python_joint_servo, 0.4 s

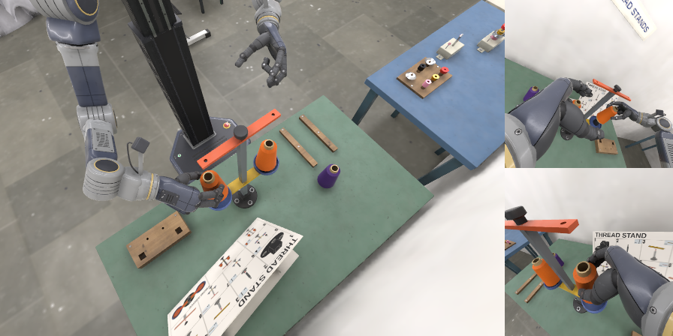R joints 51 32 -41 87 70 -78 4, 525 -180 305, -10 72 -69, 99 16 2, 44, tips 14 16 124, 24 74 125, 5 76 125, -10 43 56, -22 42 51. L joints 92 64 -122 137 -2 -19 134, 387 69 420, 25 -93 -26, -97 -26 0, 85, tips 16 3 124, 24 -97 126, 6 -97 125, -10 -40 66, -22 -39 60. Torso joints 691. Base. Camera 767 -222 900, -33 23 -92, 61 79 -1
right.servo_j([0.892, 0.561, -0.708, 1.525, 1.220, -1.365, 0.069])
right.gripper.move(0.044)
right.move_thumb(0.014, 0.016, 0.124)
right.move_index(0.024, 0.074, 0.125)
right.move_middle(0.005, 0.076, 0.125)
right.move_ring(-0.010, 0.043, 0.056)
right.move_little(-0.022, 0.042, 0.051)
left.servo_j([1.612, 1.115, -2.132, 2.392, -0.040, -0.336, 2.342])
left.gripper.move(0.085)
left.move_thumb(0.016, 0.003, 0.124)
left.move_index(0.024, -0.097, 0.126)
left.move_middle(0.006, -0.097, 0.125)
left.move_ring(-0.010, -0.040, 0.066)
left.move_little(-0.022, -0.039, 0.060)
torso.move(0.691)
base.move(0.000, 0.000, 0.000)

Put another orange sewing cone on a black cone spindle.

right.servo_j([0.896, 0.507, -0.711, 1.467, 1.206, -1.328, -0.027])
right.gripper.move(0.030)
right.move_thumb(0.017, 0.046, 0.117)
right.move_index(0.023, 0.063, 0.123)
right.move_middle(0.006, 0.060, 0.120)
right.move_ring(-0.010, 0.044, 0.055)
right.move_little(-0.022, 0.041, 0.051)
left.servo_j([1.613, 1.114, -2.133, 2.392, -0.041, -0.335, 2.342])
left.move_thumb(0.015, 0.003, 0.124)
left.move_little(-0.021, -0.039, 0.059)
